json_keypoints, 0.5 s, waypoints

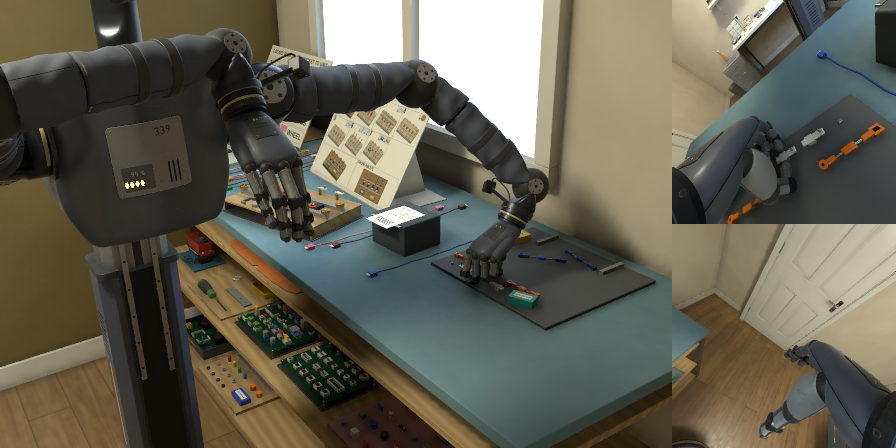R 435 73 1168, 0 0 -100, 100 0 0, 96, tips 15 -12 123, 21 106 124, 4 106 125, -13 107 122, -28 104 102. L 230 619 803, 0 0 -100, 0 100 0, 9, tips 18 -30 106, 18 -64 107, 7 -44 74, -10 -40 66, -21 -39 59. Base. Camera 1258 -327 1544, -79 46 -40, 52 85 -5
{"right": {"points": [434.9, 73.2, 1287.9, 376.8, 73.2, 1167.9, 492.8, 73.2, 1167.9], "thumb": [14.9, -12.1, 123.1], "index": [21.1, 105.7, 124.2], "middle": [3.9, 106.3, 125.3], "ring": [-12.6, 106.7, 121.6], "little": [-28.2, 104.4, 102.2]}, "left": {"points": [229.3, 618.9, 923.5, 229.7, 633.3, 803.5, 229.7, 604.3, 803.5], "thumb": [17.6, -29.9, 106.4], "index": [18.0, -64.0, 107.3], "middle": [6.6, -43.7, 74.3], "ring": [-9.6, -39.8, 65.8], "little": [-21.4, -39.3, 59.5]}, "base": [0.0, 0.0, 0.000]}

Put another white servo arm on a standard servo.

{"right": {"points": [434.8, 73.1, 1287.9, 376.8, 73.1, 1167.9, 492.8, 73.1, 1167.9], "thumb": [14.9, -12.0, 123.1]}, "left": {"points": [229.3, 618.9, 921.2, 229.8, 631.5, 801.3, 229.8, 606.5, 801.2], "thumb": [17.6, -32.0, 105.2], "index": [18.1, -59.4, 105.9], "middle": [6.6, -43.7, 71.3], "ring": [-9.6, -39.8, 62.8], "little": [-20.4, -39.3, 56.5]}, "base": [0.2, 0.0, 0.000]}
